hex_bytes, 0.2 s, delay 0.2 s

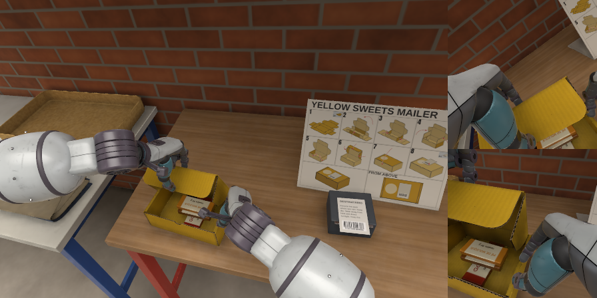R -93 737 479, -45 88 17, 33 -1 94, 11, tips 22 36 153, 23 81 155, 9 55 93. L -209 616 546, 3 100 6, -36 7 -93, 38, tips 21 -18 153, 22 -98 155, 8 -55 93. Base. Camera 835, -9 69 71, 99 12 0

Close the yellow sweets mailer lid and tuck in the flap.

800800800800800800D758008008008008008008008008007FE802807800800800D128027CF7FA8018337FA8008077E6800800800
